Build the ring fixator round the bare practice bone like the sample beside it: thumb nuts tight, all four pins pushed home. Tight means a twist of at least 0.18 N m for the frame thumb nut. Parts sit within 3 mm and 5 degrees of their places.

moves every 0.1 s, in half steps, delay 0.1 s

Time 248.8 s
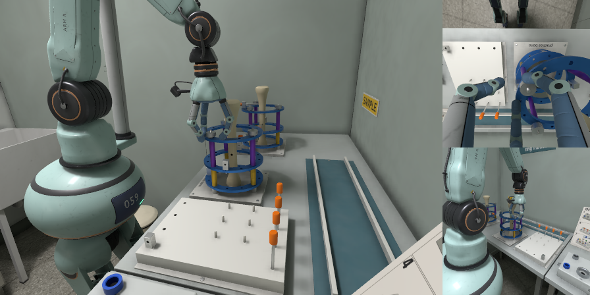C519 R490543406500600500573500568046t500469647i532503645m473515647e422427416

R506500499i498512502
R508500498i496512501
R516500497i493509500
R525500493i491507499
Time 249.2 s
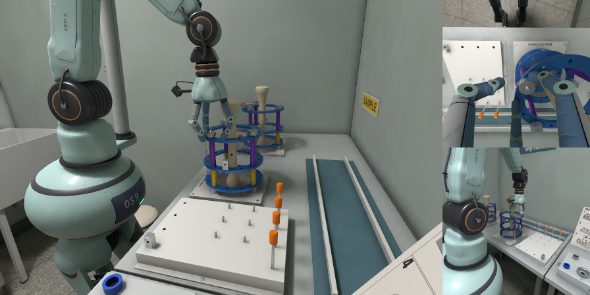C519 R491543406500600500573500568051t500469647i537512648m473515647e424427416

R526500485i487506499
R519500475i484503498
R504500467i486498497
R490500465i490498498
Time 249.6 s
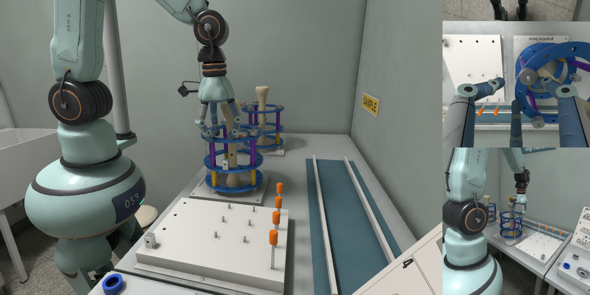C519 R496543402500600500573500568047t500469647i525521647m473515647e427428414

R477500475i498496499
R468500489i502495500
R462500509i506495501
R464502526i508496502
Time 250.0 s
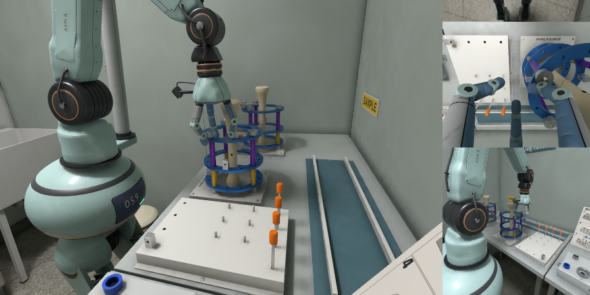C519 R491542398501600500573499568041t500469647i516518644m473515647e422427415

R477504540i512498504
R496504544i514503504
R519502526i510504503
R531500505i507503501
